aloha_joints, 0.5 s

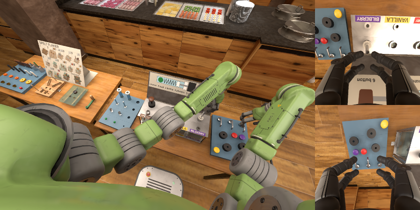R joints 24 -5 75 45 116 153 4, 494 -380 236, 0 0 -100, 4 100 0, 46, tips 18 -31 147, 18 31 146, -18 31 146, -18 -31 146. L joints -37 33 38 41 122 145 67, 528 -144 249, 0 0 -100, 4 100 0, 17, tips 18 16 147, 18 -17 146, -18 -15 147, -18 15 146. Torso joints 778. Base. Camera 101 17 832, 52 16 -84, 28 -96 0
[-0.651, 0.584, 0.655, 0.709, 2.130, 2.536, 1.170, 0.13, 0.018, 0.016, 0.147, 0.018, -0.017, 0.146, -0.018, -0.015, 0.147, -0.018, 0.015, 0.146, 0.414, -0.083, 1.301, 0.790, 2.018, 2.671, 0.069, 0.37, 0.018, -0.031, 0.147, 0.018, 0.031, 0.146, -0.018, 0.031, 0.146, -0.018, -0.031, 0.146, 0.778, 0.000, 0.000, 0.000]

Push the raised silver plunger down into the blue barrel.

[-0.651, 0.583, 0.669, 0.701, 2.118, 2.550, 1.158, 0.05, 0.018, 0.010, 0.147, 0.018, -0.012, 0.146, -0.018, -0.011, 0.147, -0.018, 0.012, 0.146, 0.414, -0.082, 1.300, 0.790, 2.018, 2.671, 0.070, 0.37, 0.018, -0.031, 0.147, 0.018, 0.031, 0.147, -0.018, 0.031, 0.147, -0.018, -0.031, 0.147, 0.778, 0.000, 0.000, 0.000]
